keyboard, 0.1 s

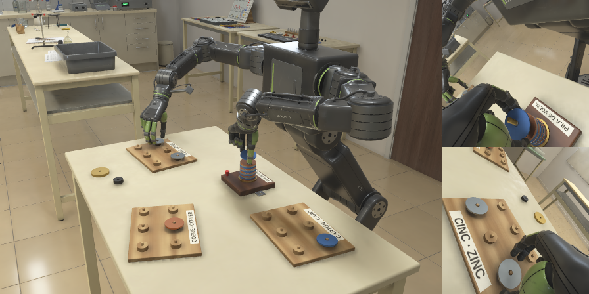R -225 571 1424, -2 100 -2, -39 -3 -92, 55, tips 15 11 124, 24 81 125, 6 82 125, -10 40 66, -22 39 60. L 81 513 1142, 0 100 3, 13 3 -99, 40, tips 15 -18 125, 24 -72 125, 6 -73 125, -10 -41 65, -21 -39 59. Base. Camera 605, 0 39 92, 100 0 0

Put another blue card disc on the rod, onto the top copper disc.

R> f1 x10 L> f2 z3 thumb 0 3 0 index 0 -3 0 middle 0 -2 0
